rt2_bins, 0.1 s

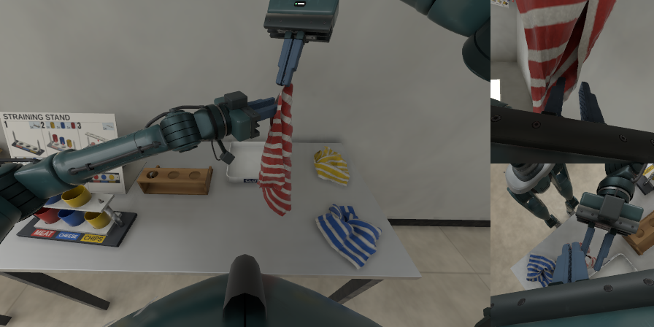R 471 -73 460, -44 23 -87, 48 88 -1, 2. L 503 -64 391, 50 -86 0, 86 50 0, 22. Base. Head 0 43. Camera 112 0 578, 73 0 -68, 0 -100 0

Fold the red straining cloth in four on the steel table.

0 128 128 128 128 128 128 246 128 128 128 128 128 128 204 128 128 128 128 128
